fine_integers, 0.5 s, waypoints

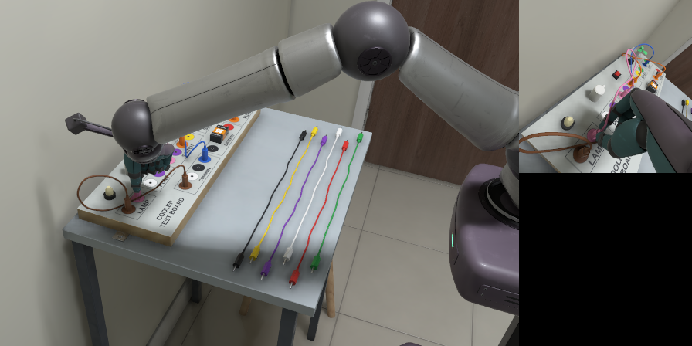R 717 99 884, 13 3 -99, 26 -97 0, 0, tips 14 38 124, 16 57 125, 7 44 67, -10 41 59, -21 41 53. Base. Camera 288 787 1534, 22 -76 -61, -94 -32 7
71691,9854,88400,-30921,-4015,-2143,0,1445,3832,12393,1602,5672,12522,662,4412,6749,-997,4062,5946,-2146,4065,5331,0,0,0

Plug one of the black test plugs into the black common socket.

71740,9843,88602,-30911,-4016,-2146,896,1525,2916,12410,1506,6315,12557,665,4403,7279,-994,4041,6427,-2101,3953,5821,-64,43,-2
